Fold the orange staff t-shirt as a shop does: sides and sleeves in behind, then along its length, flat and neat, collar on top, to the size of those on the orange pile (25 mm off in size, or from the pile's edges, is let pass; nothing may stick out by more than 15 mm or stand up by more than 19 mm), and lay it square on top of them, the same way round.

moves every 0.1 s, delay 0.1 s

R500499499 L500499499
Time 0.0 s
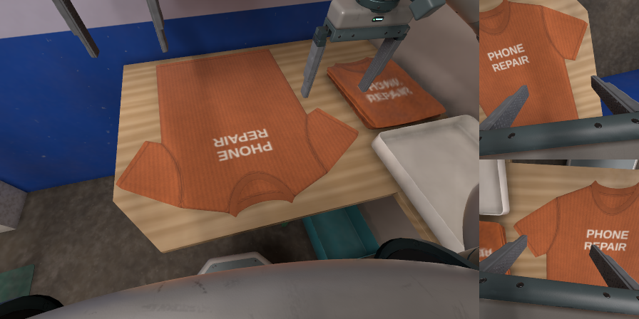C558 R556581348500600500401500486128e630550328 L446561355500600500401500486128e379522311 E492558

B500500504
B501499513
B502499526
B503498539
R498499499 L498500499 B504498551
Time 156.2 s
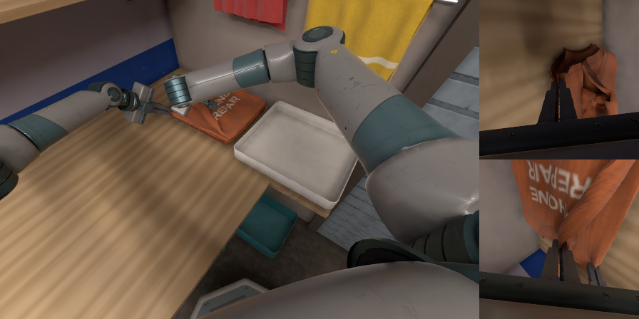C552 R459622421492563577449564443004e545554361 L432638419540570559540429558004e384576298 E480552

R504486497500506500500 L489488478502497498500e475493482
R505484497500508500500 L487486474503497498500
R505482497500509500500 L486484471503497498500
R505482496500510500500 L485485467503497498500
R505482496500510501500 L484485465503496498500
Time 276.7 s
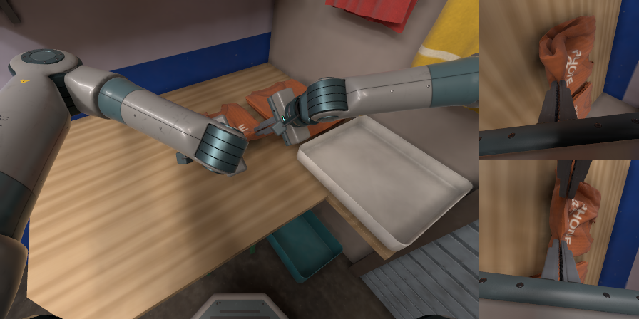C550 R517612370459577549460436566004e625539321 L496611357500570571460435565004e417551339 E500550

R512528480494500496500 L511528480493500496500
R511528481495500496500 L510528481494500496500e506521500
R509526482495500496500e501509500 L509526483494500497500e504519500
R508525484495500497500e501509500 L509525484495500497500
R507521486495500497500e499506501 L507522486495500497500
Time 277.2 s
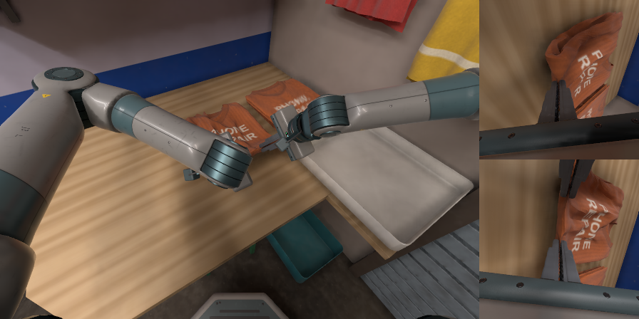C550 R521622363462582544457443570004e627543320 L500621350504576565457443570004e420559339 E500550

R506520487e499506501 L506520488496500497500
R505517489497500498500e499506501 L505517489
R504514491497500498500 L504514491498501498500
R504512492 L504512492498500499500
R503509493 L503509494498500499500
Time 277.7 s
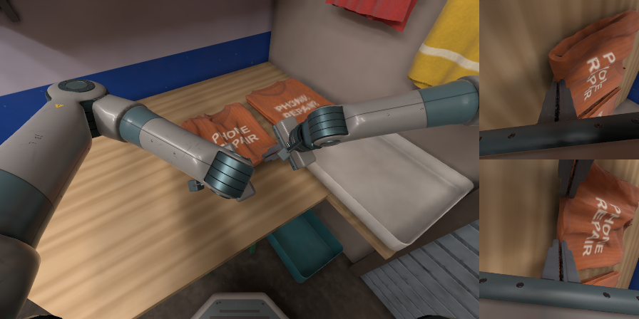C550 R524629360465585540455447572004e627545320 L502628346506579562456447572004e422565339 E500550

R502506495499500499500 L502506496
hold
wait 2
R499499499
hold
hold
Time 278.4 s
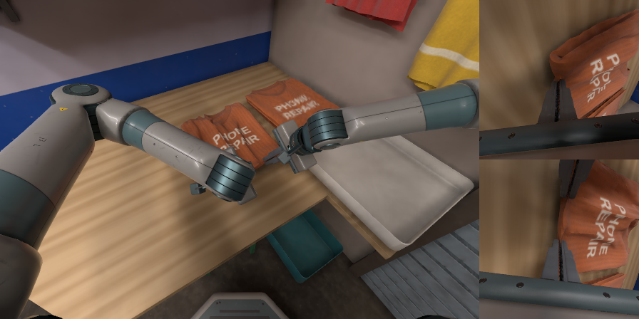C550 R525631358465585539455449573004e627546320 L503630345506579561455448573004e422567338 E500550

hold
R498499499 L498500499
hold
R498499499
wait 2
R499499499
R499500499500500500519 L499500499500500500518
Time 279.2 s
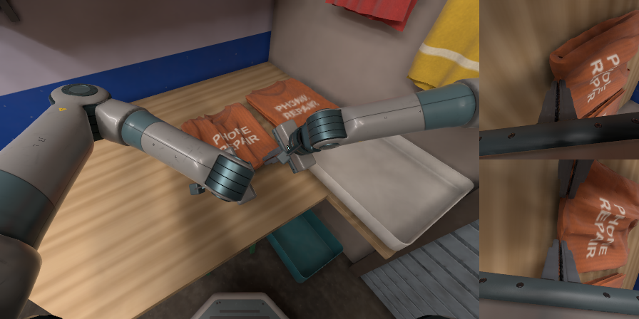C550 R524631358466585539455449573004e627546320 L503631345506579561455448573004e422567338 E500550

hold
R500500498500500500503 L500500498500500500503
R501500496 L501500496
R502499494 L503498493499500499500
R503497494499500499500 L504496491498500498500
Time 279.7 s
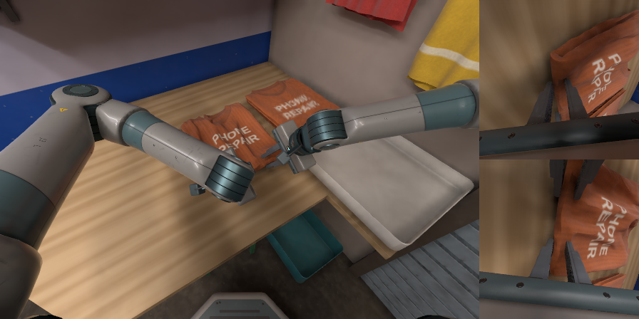C550 R524631358465585539455449573024e627546320 L503631345506579560455448573024e422567338 E500550

R503495493498500499500 L505492490497500497500
R504494493498500498500 L505489489495500496500
R504492492497500498500 L504483490494500496500
R504490491496500497500 L502477493492500496500
R503487493495500497520 L498470497490500496520
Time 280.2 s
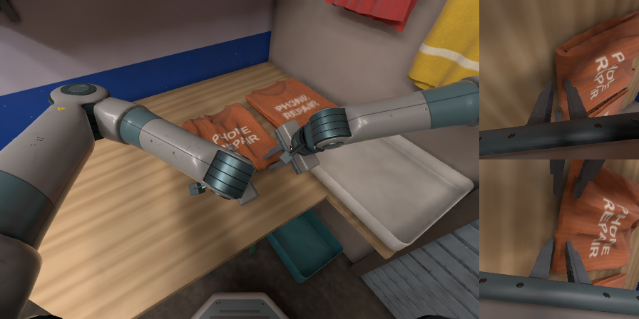C550 R526630356467587537454451574024e628545319 L505627341509582556453454575024e422567338 E500550

R502485495494500496500 L494465499488499495500
R500481498494500496500e490474504 L489465500487501496500e467472494
R499477500493500495500 L484469501489506498500e461474491
R499474502492500495500 L477475503491511500500e454476487
R499473503491500495500 L469480505492515501500
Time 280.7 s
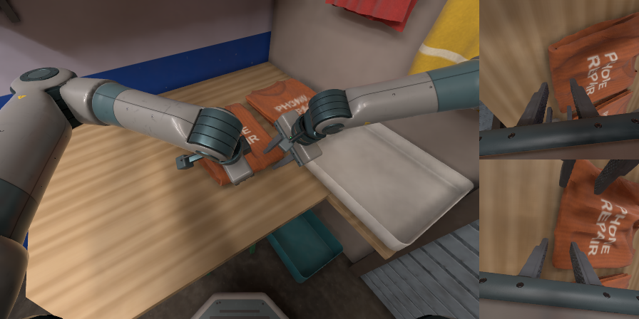C550 R527624355471591530452460578044e626537320 L502616341514589543454468583044e413559337 E500550

R499474504492500495500 L460483508493517502500
R499475505493500495500 L453484510494519503500
R500477507495500496500 L448486512495519503500
R503478510496500496500 L445488513495519503500
R505480513497500497500 L444490515495519503500
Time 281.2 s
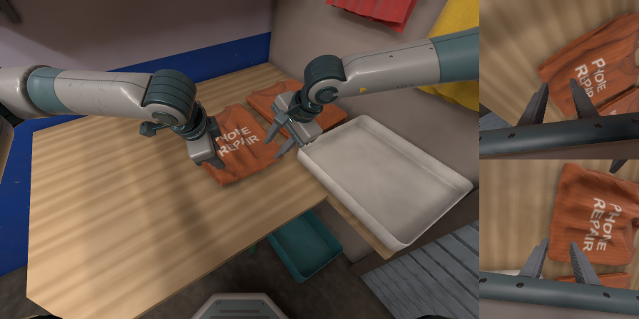C550 R527615357477595521450470581044e621527321 L486610345520593531475474593044e391552328 E500550

R507480516498500497500 L444492516494519503500
R508481518498500497500 L447493516495519503500
R510483520498500497500 L451495516495519503500
R511484521497501497500 L456496516498519504500
R512485521497501497500 L460498517501519504500
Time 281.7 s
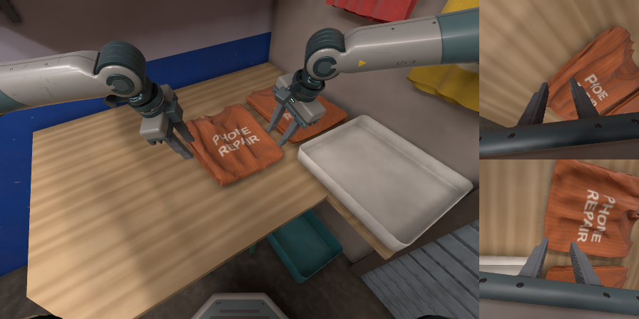C550 R530608364481597517449475582044e620524321 L466608351522596519500481598044e371550314 E500550

R512486521498501497500 L464498517504519504500
R512487520499500497500 L466499516506518504500
R511488519499500497500 L467499516507518504500
R512490519500500497500 L468499516508518504500
R513491519500501497500e494497502 L469499516508518504500
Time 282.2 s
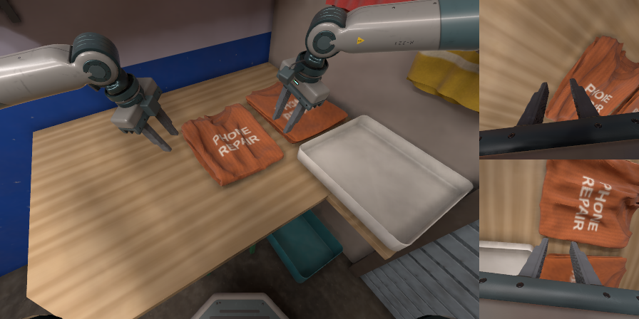C550 R534603372485598515448480583044e619522322 L452608358522596518525476594044e363550306 E500550

R514491519e495496501 L470499517508518504500e487500484
R515491519500501498500 L471499516507518504500e488500486
R515492519500500498500 L473499516507518504500e490500488
R514493518500500498500 L476499516507517503500e491502489
R513495516500500498500 L480500515506515503500e493501492
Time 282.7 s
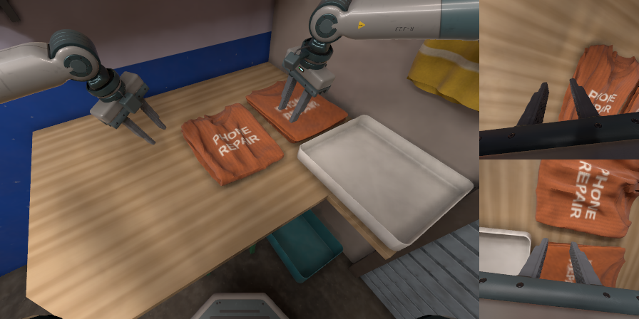C550 R539600379488598514448481583044e617520322 L441607364523595522548470582044e358550300 E500550

R512496514 L483499513506513503500
R511496512501500498500 L486499511505512502500
R510497510 L489499509504510502500
R508498508 L492499507503507501500
R505498506500501499500 L495499505502505501500
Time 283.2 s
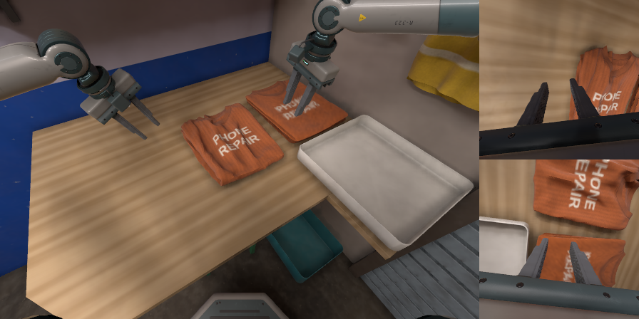C550 R543599385490598515448482583044e617520322 L435608369524594524562466571044e355550296 E500550

R503499503
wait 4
R501499499
R502499499
L502498499
hold
